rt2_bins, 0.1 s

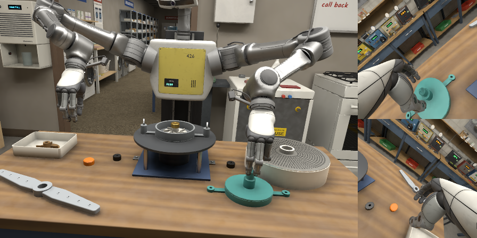R 580 -315 980, 0 0 -100, 100 0 0, 45, tips 14 20 134, 26 81 135, 6 81 135, -11 43 71. L 721 227 912, 0 0 -100, -99 13 0, 58, tips 12 -13 134, 26 -87 135, 7 -88 135, -11 -43 71. Base. Camera 1382 57 1245, -95 -5 -31, -6 100 4

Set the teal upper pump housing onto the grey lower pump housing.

0 128 128 128 128 128 128 144 128 128 128 128 128 128 128 128 128 128 128 128 128 129 119 128 128 128 130 128 127 128 128 130 128 128 130 128 128 128 128 128 128 128
